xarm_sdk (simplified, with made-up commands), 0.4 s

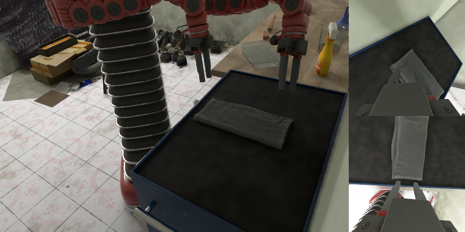R 471 304 1088, 26 6 -96, 74 -66 16, 36. L 618 524 1095, 52 -24 -82, 20 -90 39, 36. Camera 1240 143 1533, -79 4 -61, 13 99 -10
right.set_servo_cartesian([471.2, 304.5, 1088.5, 170.6, -12.4, 50.4])
right.set_gripper_position(384)
left.set_servo_cartesian([618.1, 523.6, 1094.6, 154.5, -24.5, 23.6])
left.set_gripper_position(378)

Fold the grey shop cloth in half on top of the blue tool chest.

right.set_servo_cartesian([484.3, 271.0, 1103.3, 171.7, -12.4, 48.5])
left.set_servo_cartesian([616.3, 515.1, 1120.4, 154.4, -24.6, 23.6])
